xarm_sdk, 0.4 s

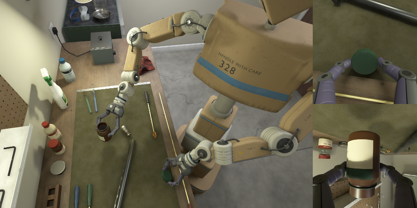R 524 -429 108, 91 11 -41, -11 99 1, 54, tips 0 -39 146, 0 32 146. L 508 -66 44, 50 -35 -79, -58 -81 0, 48, tips 0 32 146, 0 -32 147. Camera 744 -20 918, -51 -29 -81, -55 83 5
right.set_servo_cartesian([523.8, -429.1, 107.8, 178.9, 66.0, -174.5])
right.set_gripper_position(363)
right.move_thumb(0.0, -39.0, 145.6)
right.move_index(0.0, 31.5, 145.8)
left.set_servo_cartesian([508.1, -66.2, 44.4, -179.9, -37.4, -35.6])
left.set_gripper_position(323)
left.move_thumb(0.0, 32.1, 146.2)
left.move_index(0.0, -32.5, 146.8)

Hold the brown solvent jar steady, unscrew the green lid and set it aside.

right.set_servo_cartesian([533.4, -494.4, 96.5, 179.1, 66.1, -181.4])
right.set_gripper_position(264)
right.move_thumb(0.0, -6.6, 136.6)
right.move_index(0.0, -12.9, 126.6)
left.set_servo_cartesian([509.9, -67.2, 24.6, -179.8, -37.8, -35.7])
left.set_gripper_position(221)
left.move_thumb(0.0, 20.4, 143.2)
left.move_index(0.0, -17.2, 143.7)
